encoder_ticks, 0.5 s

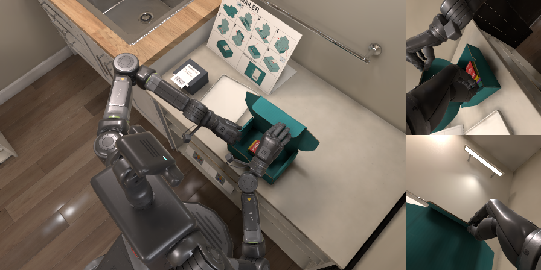R joints 26 18 -43 118 -67 -37 79, 534 -32 1003, 96 22 -18, 18 4 98, 0, tips 15 37 124, 21 49 125, 4 50 123, -13 49 122, -27 47 108. L joints 92 54 -98 129 56 -44 0, 425 94 867, 42 5 -90, -17 99 -2, 0, tips 14 -48 122, 22 -54 126, 4 -49 125, -13 -47 122, -28 -49 109. Torso joints 227. Base. Camera 65 -318 1979, 22 40 -89, 78 -63 -9
2347,2256,1558,3387,1282,1633,2943,0,15,37,124,21,49,125,4,50,123,-13,49,122,-27,47,108,3097,2659,935,3519,2686,1549,2047,0,14,-48,122,22,-54,126,4,-49,125,-13,-47,122,-28,-49,109,227,0,0,2048

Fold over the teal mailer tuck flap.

2411,2284,1539,3479,1548,1517,2737,0,20,73,104,19,29,115,5,43,120,-11,41,118,-27,47,108,3093,2659,932,3517,2685,1550,2047,0,15,-48,122,21,-48,124,4,-48,124,-12,-47,122,-27,-49,109,227,0,0,2048
